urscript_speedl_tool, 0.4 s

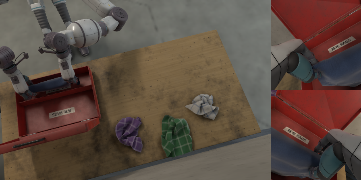R -642 1101 343, 0 100 0, 24 0 -97, 37, tips 20 23 153, 30 81 155, 6 81 155. L -403 1088 408, 1 100 -1, -32 1 95, 0, tips 23 -45 154, 31 -65 155, 8 -63 155. Base. Camera 2020, -3 96 29, 100 4 0

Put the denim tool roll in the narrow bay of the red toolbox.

speedl(in_tool([-0.003, -0.036, 0.078, 0.00, 0.00, 0.00]), a=5) # right
rq_move(207) # right
set_thumb([0.000, 0.000, 0.000]) # right
set_index([0.000, 0.000, 0.000]) # right
set_middle([0.000, 0.000, 0.000]) # right
speedl(in_tool([0.000, 0.036, 0.076, 0.00, 0.00, 0.00]), a=5) # left
rq_move(255) # left
set_thumb([0.000, 0.000, 0.000]) # left
set_index([0.000, 0.000, 0.000]) # left
set_middle([0.000, 0.000, 0.000]) # left
set_base([0.000, 0.000, 0.000])
